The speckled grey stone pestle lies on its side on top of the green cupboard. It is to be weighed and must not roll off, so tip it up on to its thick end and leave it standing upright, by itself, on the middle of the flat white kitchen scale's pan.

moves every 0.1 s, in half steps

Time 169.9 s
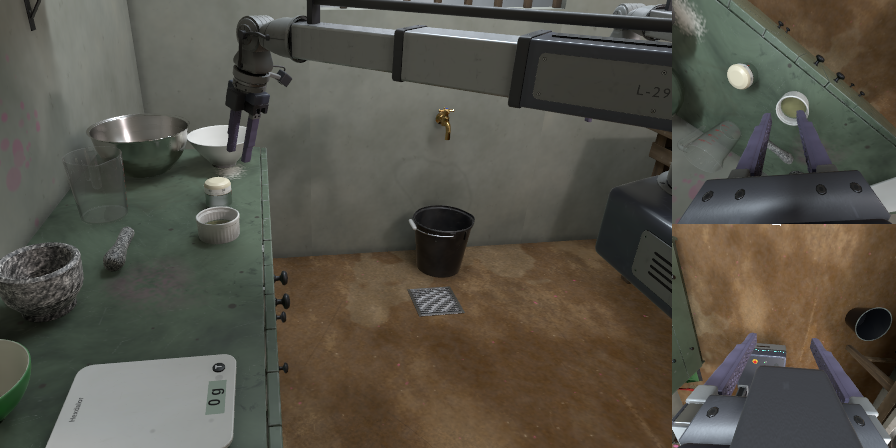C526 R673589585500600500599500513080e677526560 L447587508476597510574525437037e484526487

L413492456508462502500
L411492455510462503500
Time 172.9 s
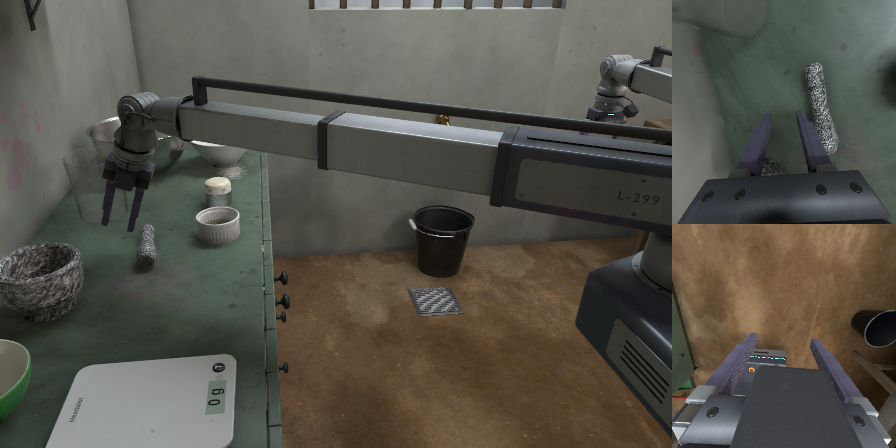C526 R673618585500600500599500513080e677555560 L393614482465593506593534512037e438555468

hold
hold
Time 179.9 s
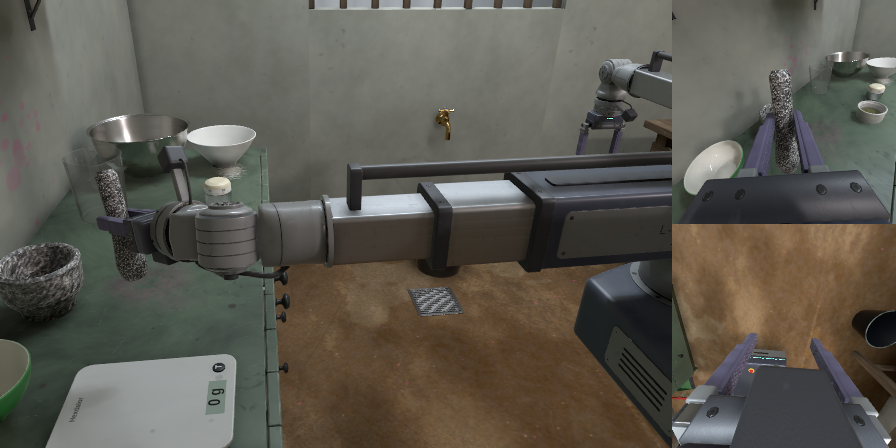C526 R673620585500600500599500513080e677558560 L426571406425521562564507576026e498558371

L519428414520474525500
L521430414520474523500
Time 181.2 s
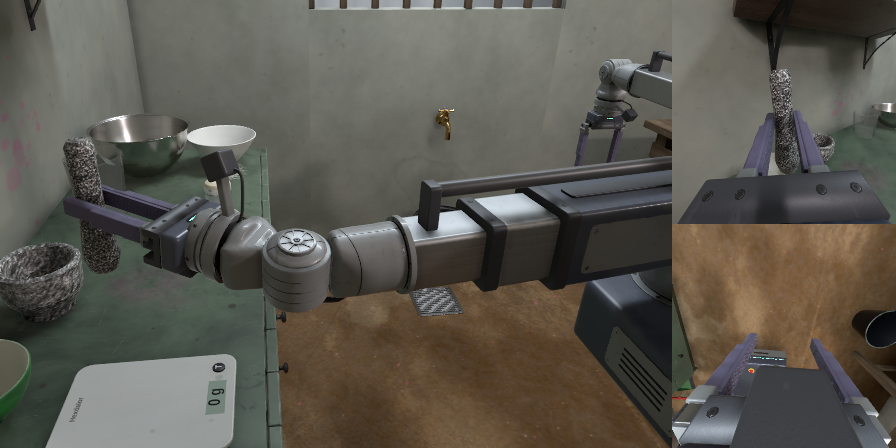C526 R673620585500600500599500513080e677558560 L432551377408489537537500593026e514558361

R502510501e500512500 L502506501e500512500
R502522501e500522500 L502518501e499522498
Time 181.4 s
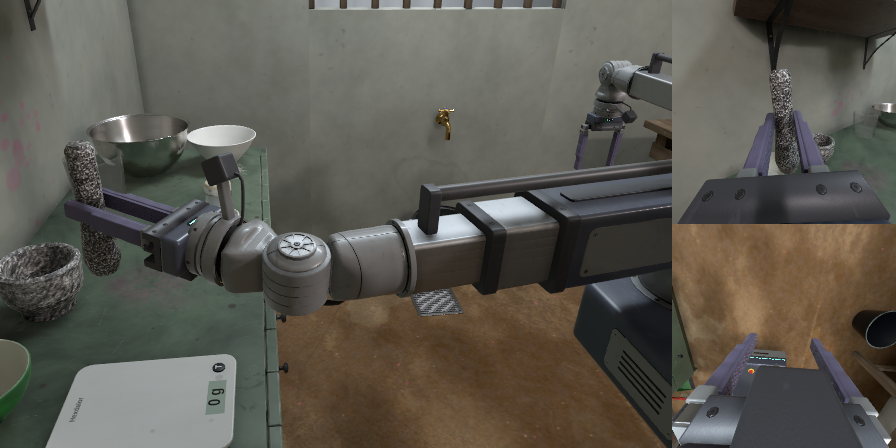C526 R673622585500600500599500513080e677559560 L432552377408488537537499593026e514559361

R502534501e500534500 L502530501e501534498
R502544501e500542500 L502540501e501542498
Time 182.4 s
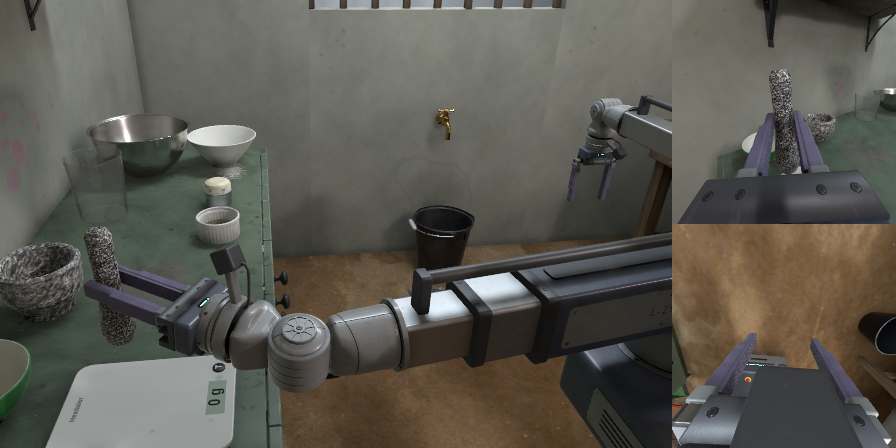C526 R673646585500600500599500513080e677582560 L432577377408490537537499593026e514582361

R502558501e500546500 L502546501e501546498
R502558501e501546498 L502546501e501546498
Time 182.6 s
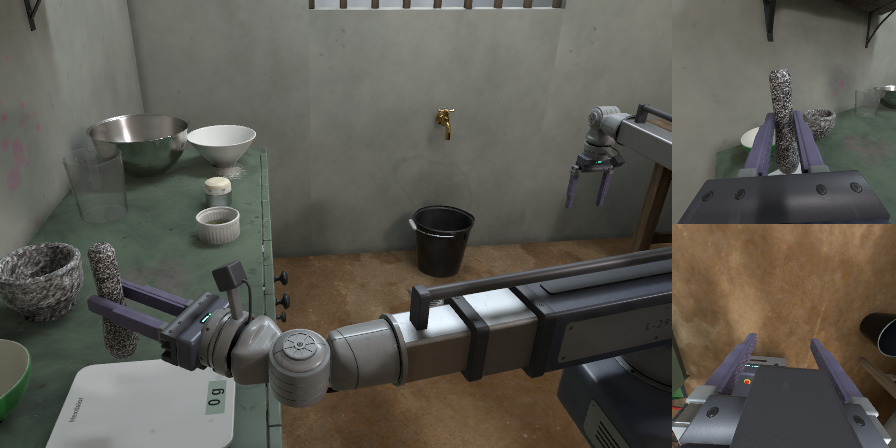C526 R673651585500600500599500513080e677587560 L432582377408490537537499593026e514587361

R502558501e501546498 L502546501e501546498
R502558501e501546498 L502548501e501546498
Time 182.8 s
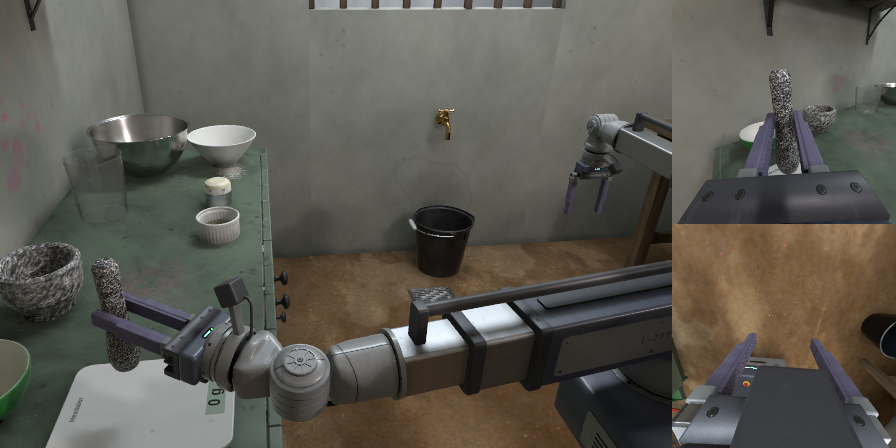C526 R673656585500600500599500513080e677592560 L432587377408490537537499593026e514592361

R500558500e501546498 L502546501e501546498
R500556500e501546498 L502544501e501546498
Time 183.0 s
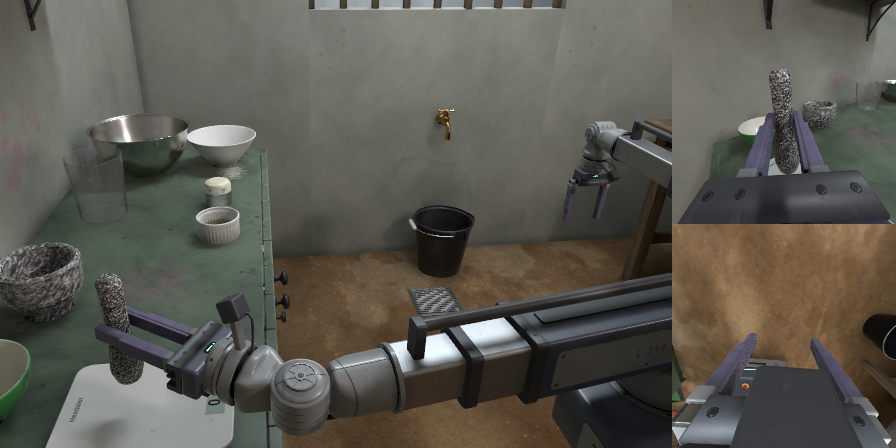C526 R673661585500600500599500513080e677597560 L432592377408490537537499593026e514597361

R501552498e501546498 L502540501e500546500
R502542499e501544498 L502532501e498544499
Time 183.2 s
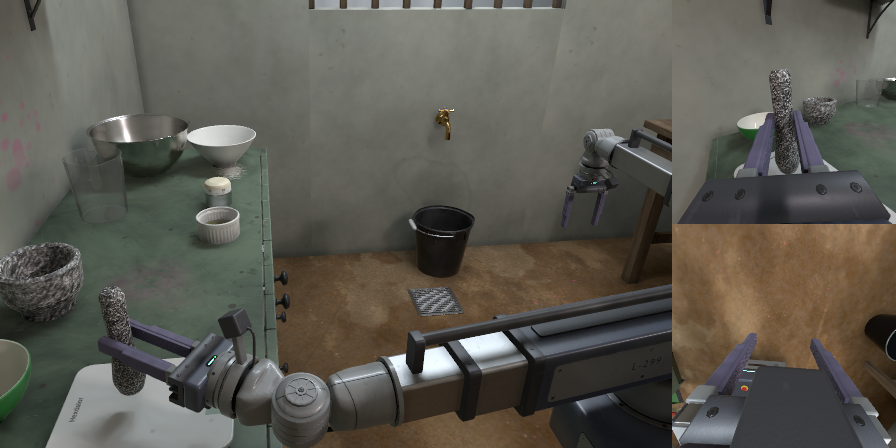C526 R673666584500600500599500513080e677602560 L432597377408489537537499593026e514602361

R502528501e500528500 L502520501e498528499
hold
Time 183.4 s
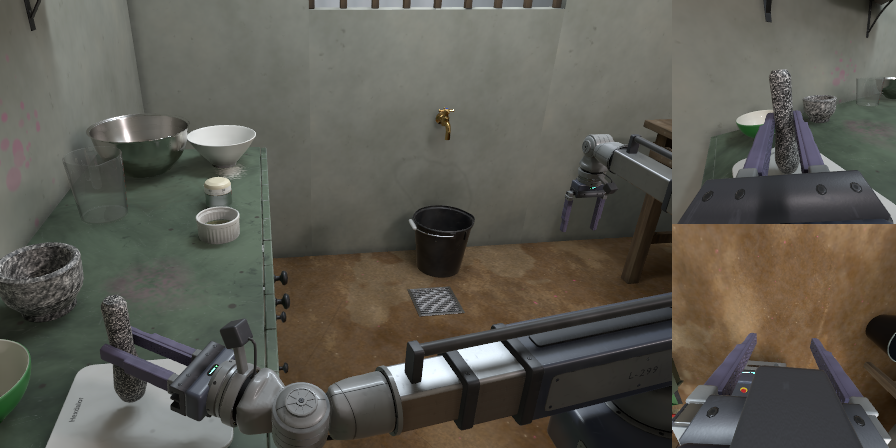C526 R673668585500600500599500513080e677606560 L432599377408488537537499593026e514606361

hold
hold
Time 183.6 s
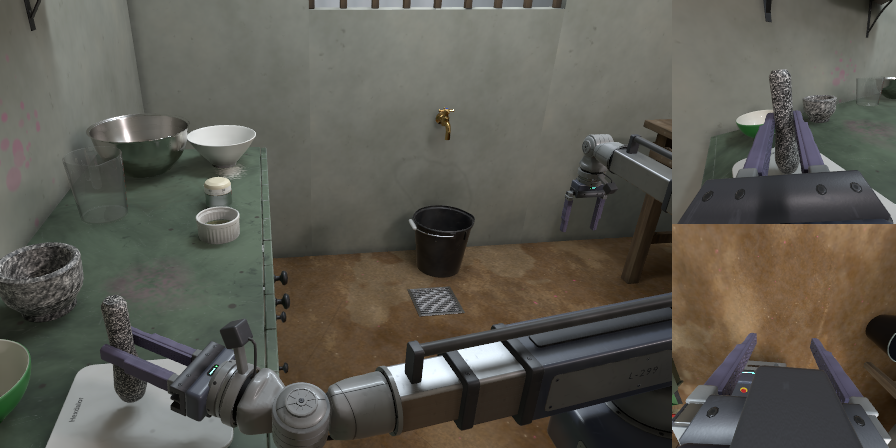C526 R673668585500600500599500513080e677606560 L432599377408488537537499593026e514606361

R502504501 L502500501
R502514501e500514500 L502510501e499514498
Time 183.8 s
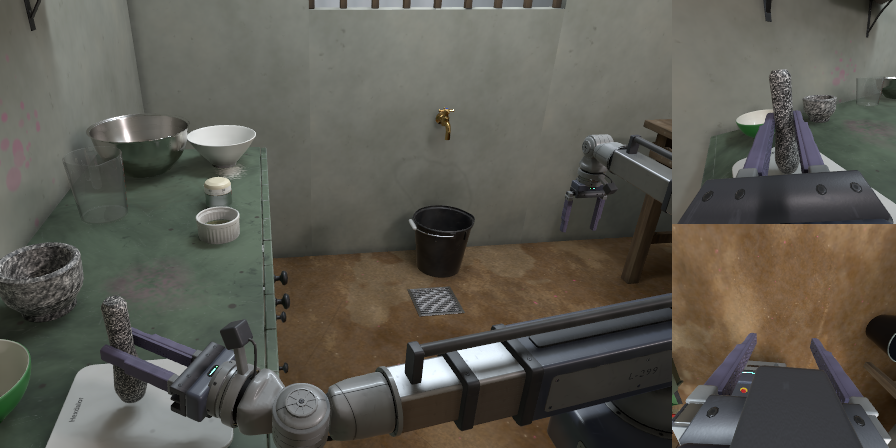C526 R673669585500600500599500513080e677606560 L432599377408488537537499593026e514606361

R502524501e500524500 L502520501e499524498
R500522500e500524500 L502520501e499524498
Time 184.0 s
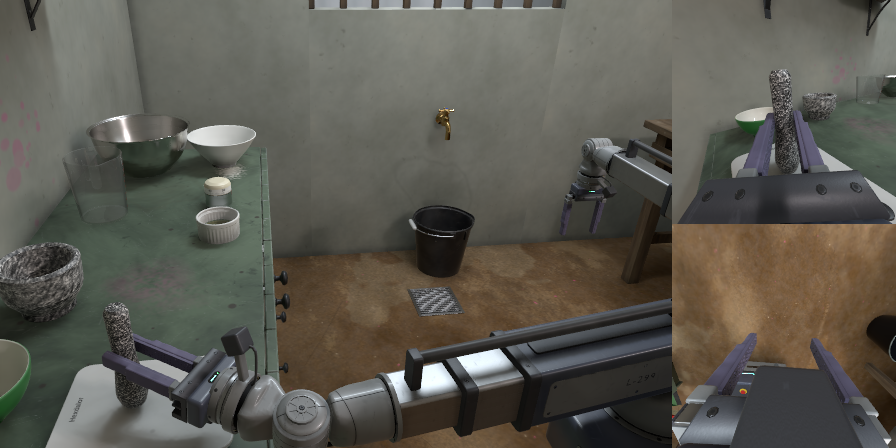C526 R673672585500600500599500513080e677608560 L432602377408488537537499593026e514608361

R500512500
hold
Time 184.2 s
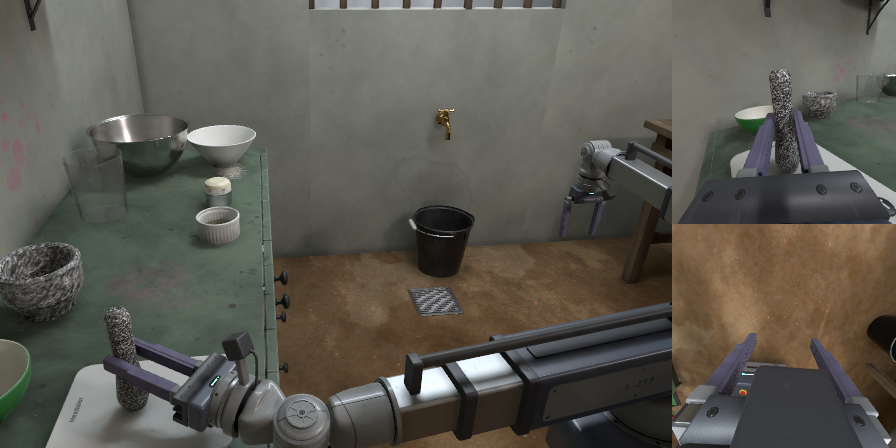C526 R673672585500600500599500513080e677610560 L432603377408488537537500593026e514610361

hold
hold
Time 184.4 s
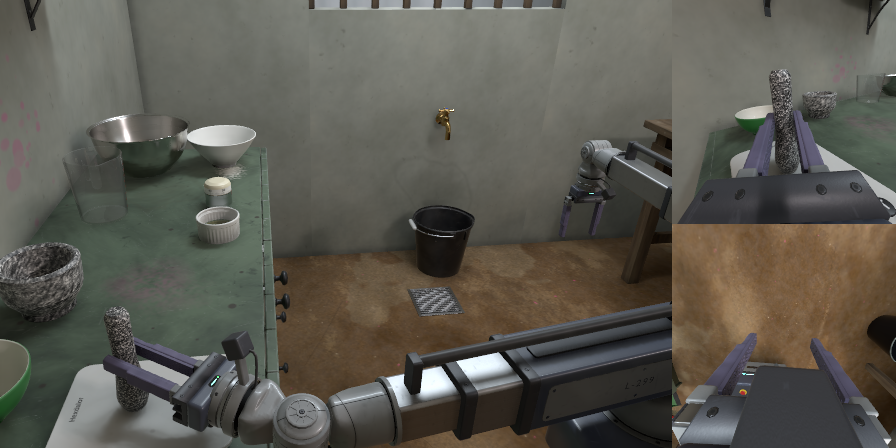C526 R673672585500600500599500513080e677610560 L432603377408488537537500593026e514610361

L502498501500500500534
hold
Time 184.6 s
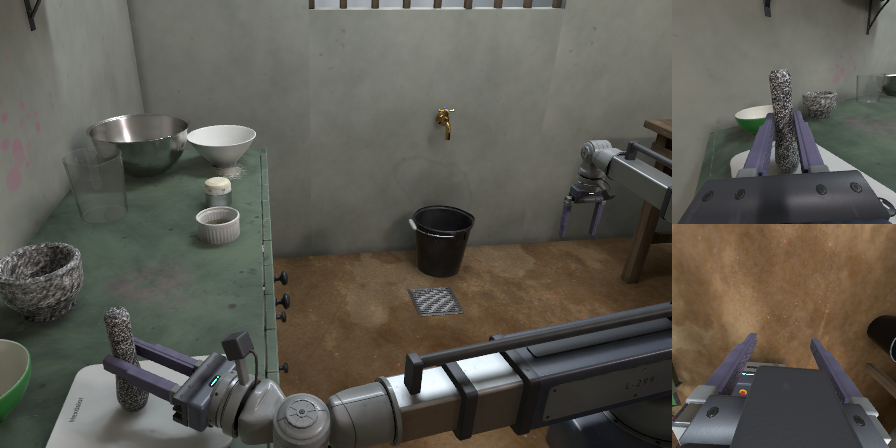C526 R673672585500600500599500513080e677610560 L432603377408488537537500593026e514610361

hold
hold
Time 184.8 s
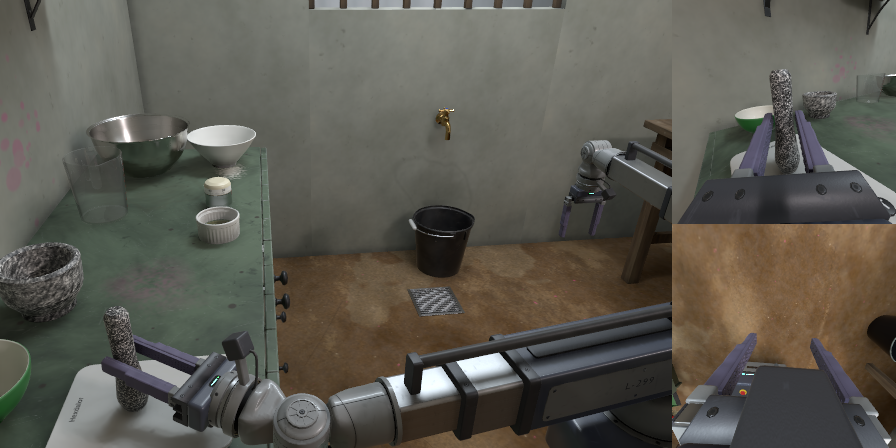C526 R673672585500600500599500513080e677610560 L432603377408488537537500593037e514610361

hold
hold
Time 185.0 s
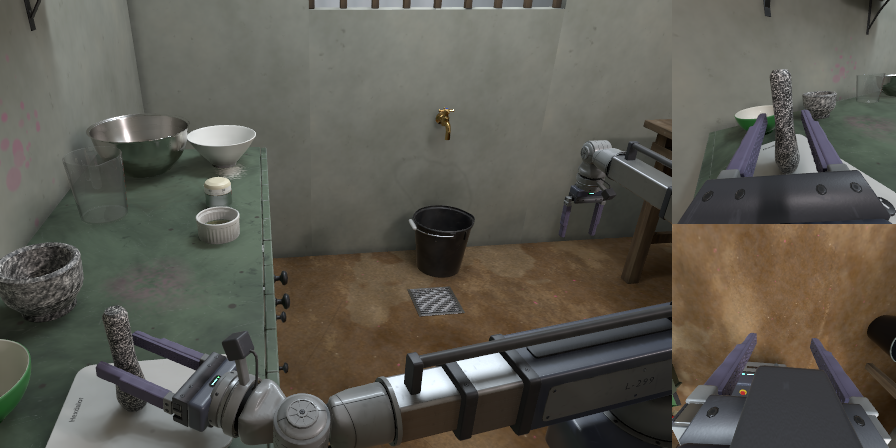C526 R673672585500600500599500513080e677610560 L432603377408488537537499593055e514610361

hold
hold
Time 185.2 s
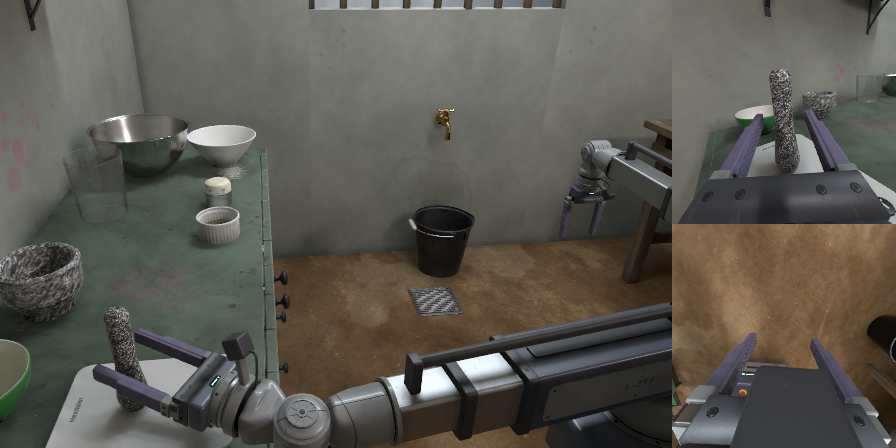C526 R673672585500600500599500513080e677610560 L432603377408488537537499593060e514610361

L505496497
L517496492
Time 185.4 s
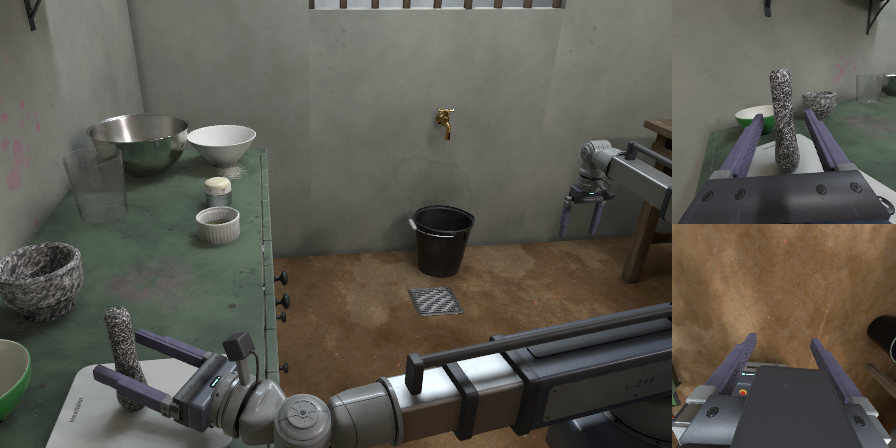C526 R673672585500600500599500513080e677610560 L433603377408488537537499593060e514610361

L536496485500496500500
L557498477500494500500
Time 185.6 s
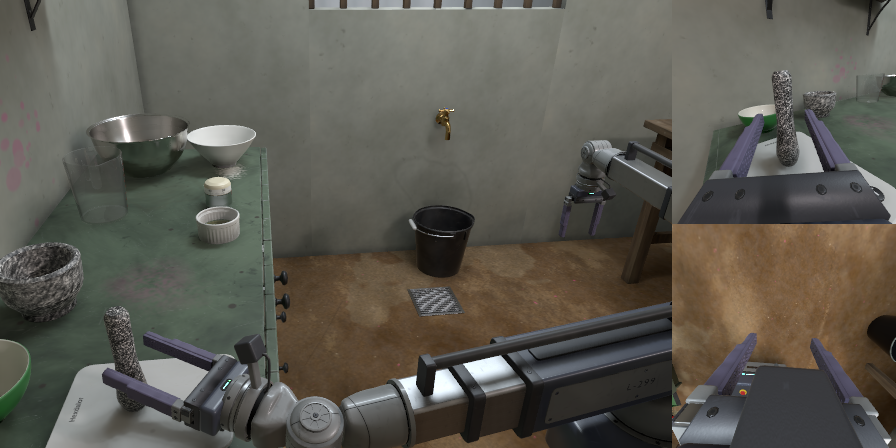C526 R673672585500600500599500513080e677610560 L437603375407488535536499593060e517610360

L571498471500492500500
L577498466500490500500
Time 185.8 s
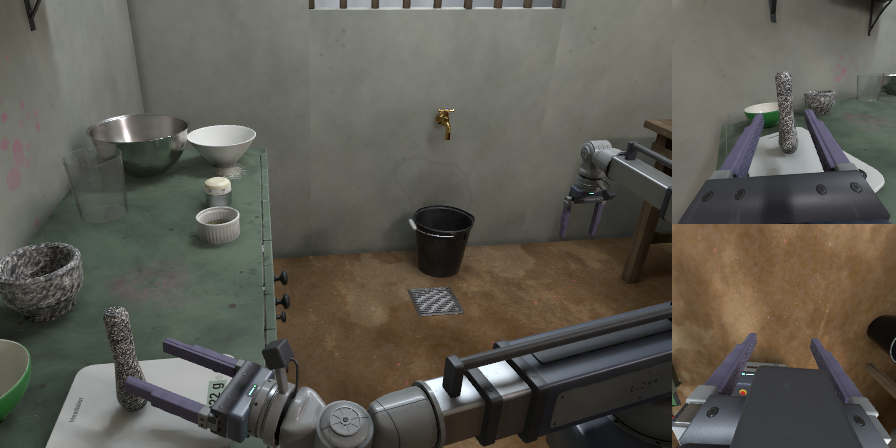C526 R673672585500600500599500513080e677610560 L445603371406488533533499594060e525610359

L572498469500490500500
L555498477500492500500
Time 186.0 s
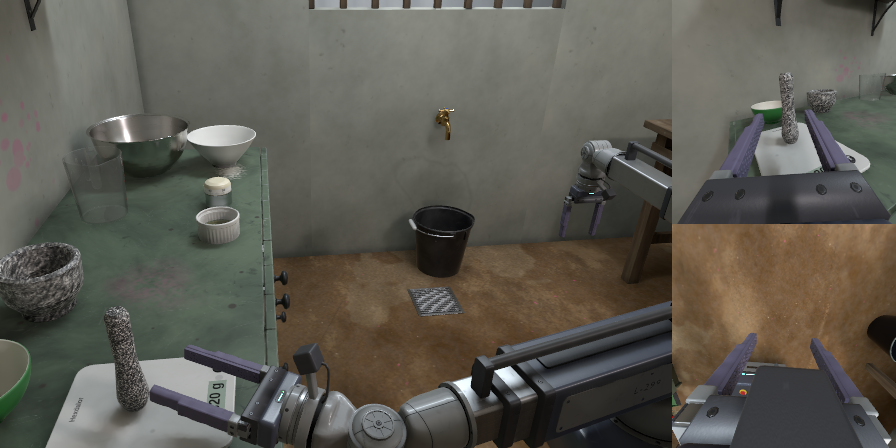C526 R673672585500600500599500513080e677610560 L452603368405488529530499596060e533610359

L536496485
L517498492500498500500
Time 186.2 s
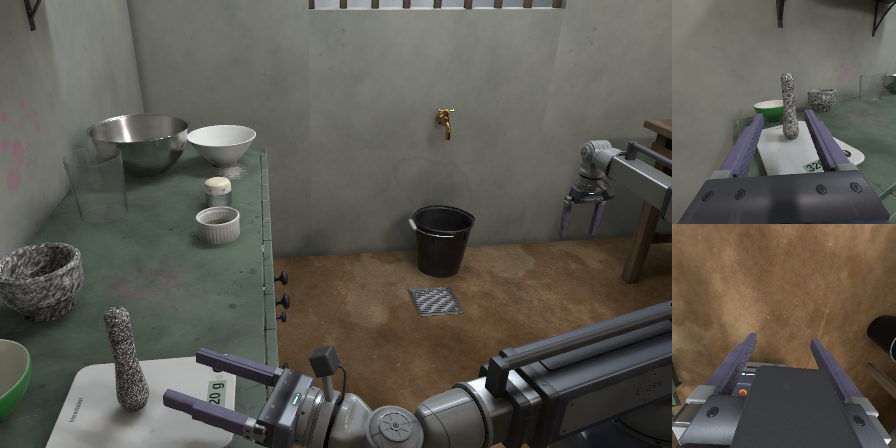C526 R673672585500600500599500513080e677610560 L455603367405488528529499596060e537610359

L505498497
hold
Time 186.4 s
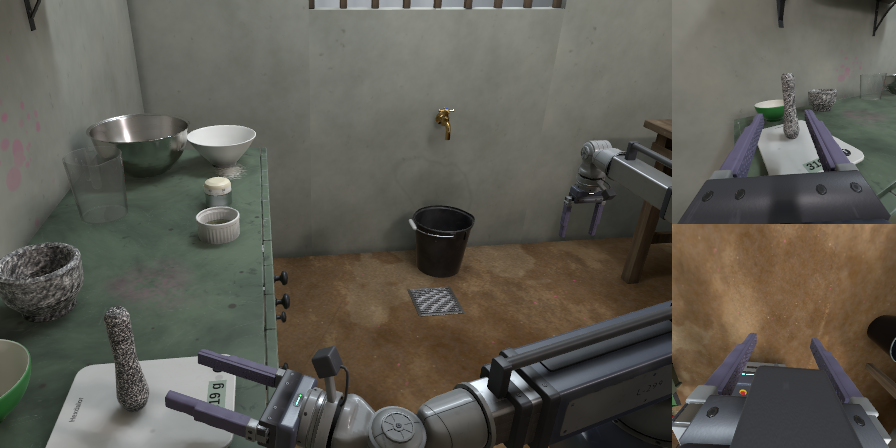C526 R673672585500600500599500513080e677610560 L455603367405488528528499596060e538610359

hold
hold
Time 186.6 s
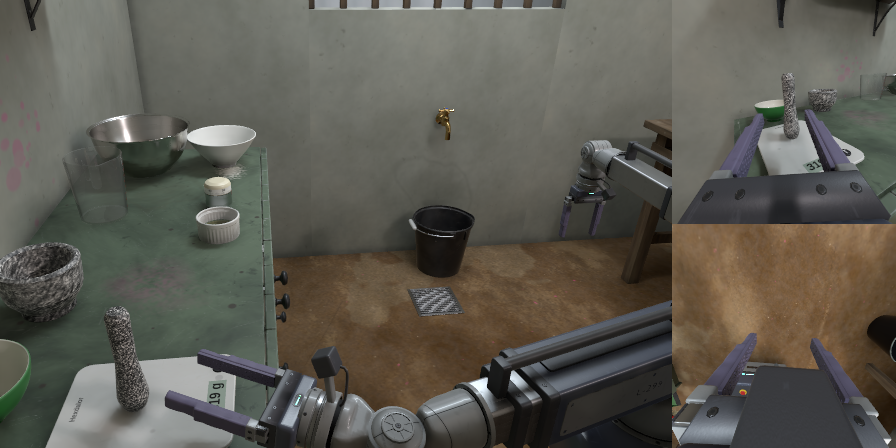C526 R673672585500600500599500513080e677610560 L455603367405488528528499596060e538610359

hold
hold
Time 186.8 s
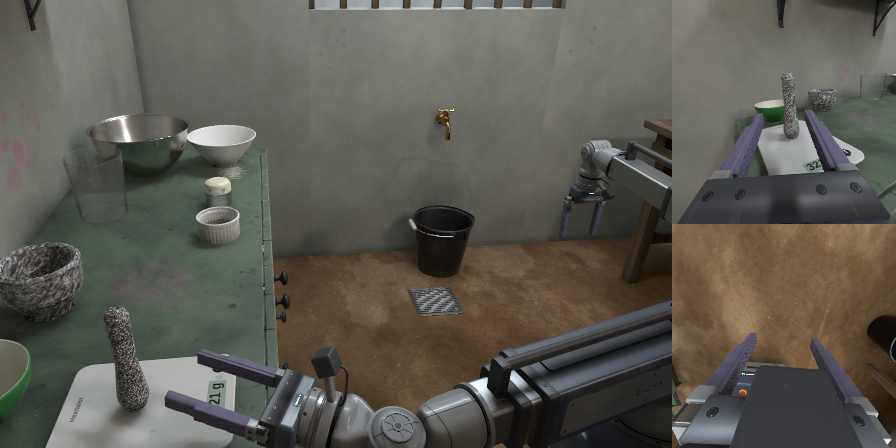C526 R673672585500600500599500513080e677610560 L455603367405488528528499596060e538610359

L502496501
hold
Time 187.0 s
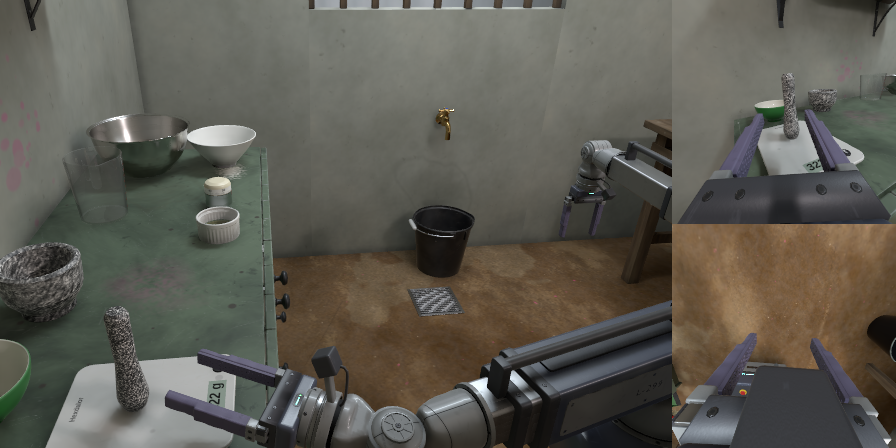C526 R673672585500600500599500513080e677610560 L455603367405488528528499596060e538610359

hold
hold
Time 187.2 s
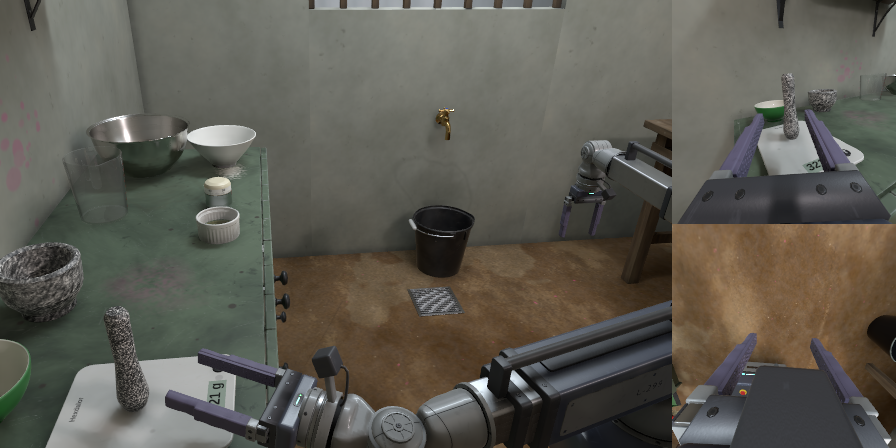C526 R673672585500600500599500513080e677610560 L455603367405488528528499596060e538610359

hold
hold
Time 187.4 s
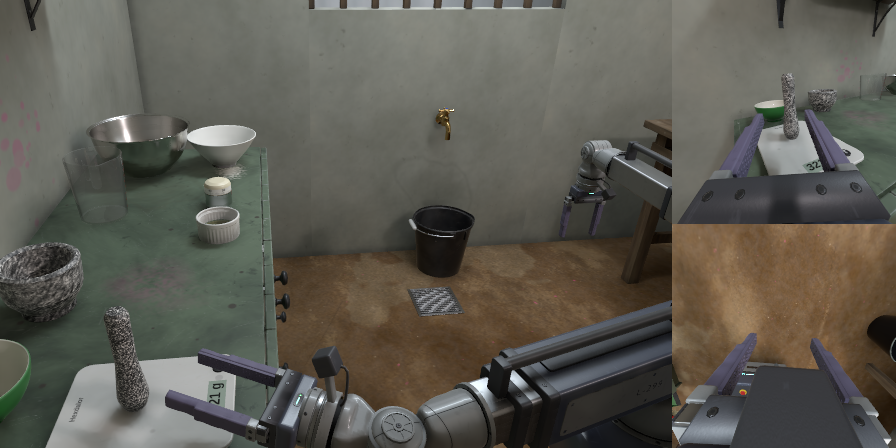C526 R673672585500600500599500513080e677610560 L455603367405488528528499596060e538610359

hold
hold
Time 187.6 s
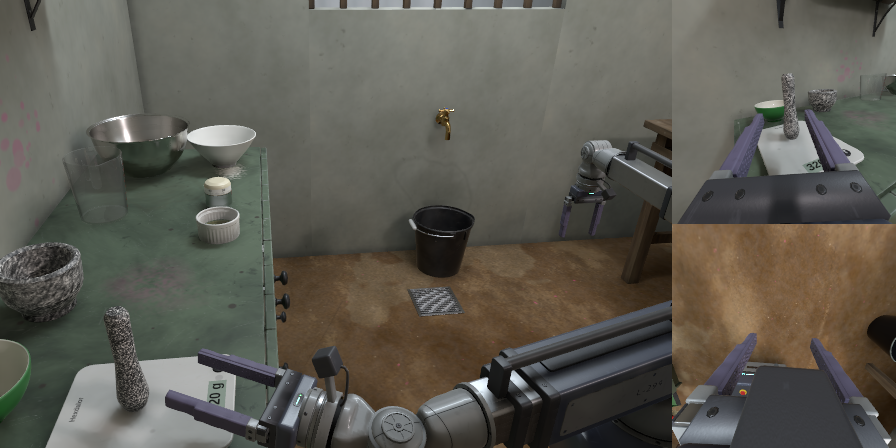C526 R673672585500600500599500513080e677610560 L455603367405488528528499596060e538610359

hold
hold
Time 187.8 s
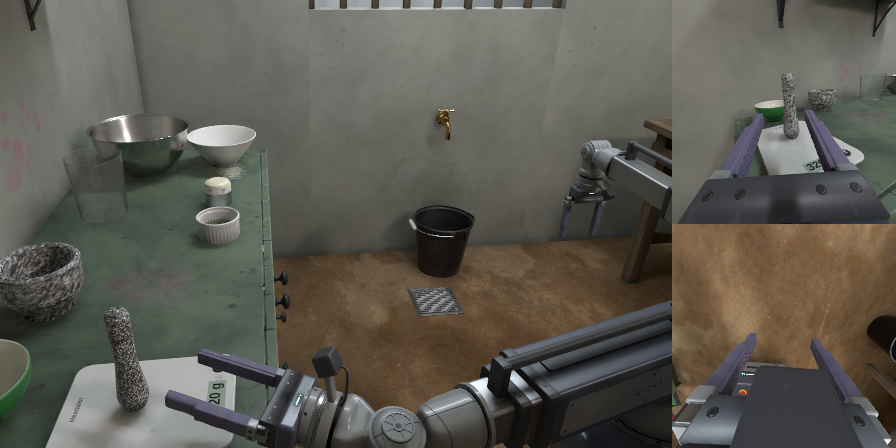C526 R673672585500600500599500513080e677610560 L455603367405488528528499596060e538610359

hold
hold
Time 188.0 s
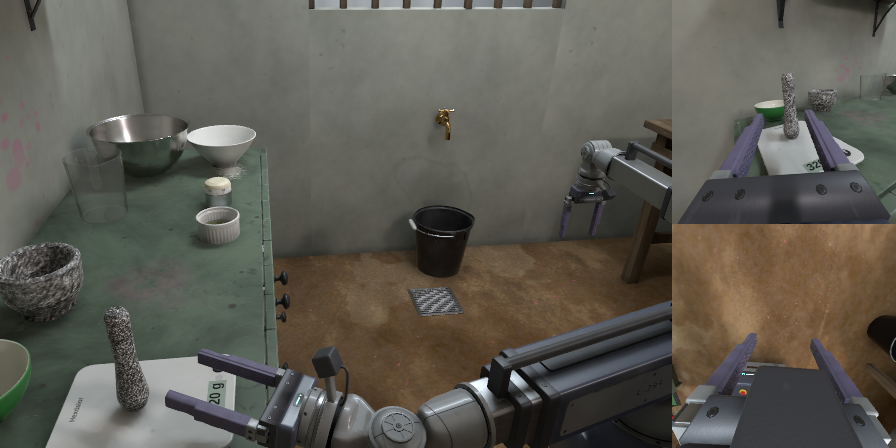C526 R673672585500600500599500513080e677610560 L455603367405488528528499596060e538610359

hold
hold
